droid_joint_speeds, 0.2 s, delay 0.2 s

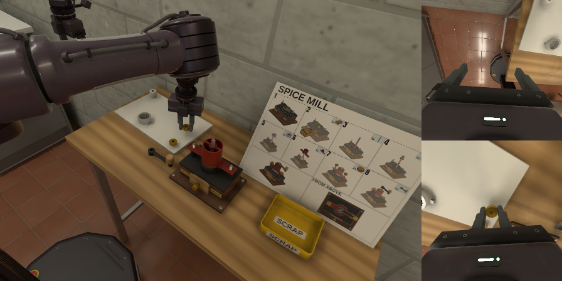R joints 91 25 -116 76 -66 7 -65, 549 -160 51, -1 0 -100, 44 -90 0, 26. L joints 124 53 -125 110 -77 16 143, 457 272 213, 0 0 -100, 0 -100 0, 110. Torso joints 814. Base. Camera 41 -599 625, 61 39 -69, 59 -80 7

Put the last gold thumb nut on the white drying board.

[-0.03, 0.00, 0.01, -0.03, 0.01, -0.01, 0.08, 0.61, 0.00, 0.00, 0.00, -0.01, 0.00, 0.00, 0.00, 0.00, 0.000, 0.000, 0.000, 0.00]
